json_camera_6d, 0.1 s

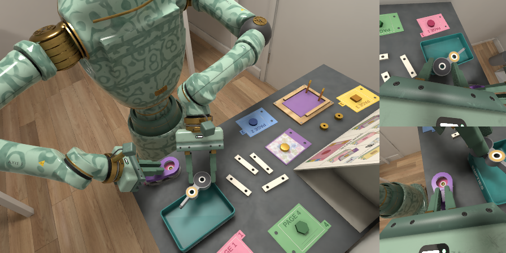R -89 116 630, 71 13 69, 47 64 -60, 11. L 30 126 565, 7 99 12, -100 6 5, 44. Camera 596, -13 -62 -77
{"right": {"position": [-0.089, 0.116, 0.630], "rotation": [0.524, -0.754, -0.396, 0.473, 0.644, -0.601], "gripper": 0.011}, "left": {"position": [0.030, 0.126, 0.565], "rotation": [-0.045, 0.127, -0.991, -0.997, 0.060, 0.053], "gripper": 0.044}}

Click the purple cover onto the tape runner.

{"right": {"position": [-0.088, 0.119, 0.632], "rotation": [0.537, -0.749, -0.388, 0.474, 0.649, -0.596], "gripper": 0.000}, "left": {"position": [0.030, 0.126, 0.565], "rotation": [-0.045, 0.127, -0.991, -0.997, 0.060, 0.053], "gripper": 0.034}}
